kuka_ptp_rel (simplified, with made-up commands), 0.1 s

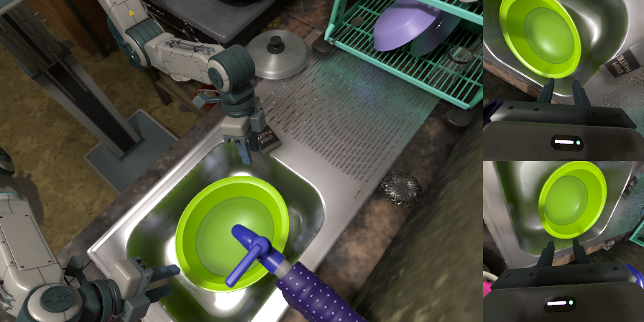R joints 53 3 46 33 -88 -9, 813 -167 1016, 19 52 -83, -20 85 48, 36. L joints 39 -6 75 6 -94 26, 753 147 1014, 33 -19 -92, -32 90 -31, 36. Torso joints 882. Camera 969 -55 1593, -34 27 -90, 74 66 -8

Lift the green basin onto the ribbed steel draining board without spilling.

R: PTP_REL {A1 -0.03, A2 0.00, A3 -0.12, A4 0.00, A5 0.12, A6 -0.08}
L: PTP_REL {A1 -0.05, A2 0.00, A3 -0.11, A4 0.00, A5 0.15, A6 -0.02}
SET_torso({t1 -8.5})
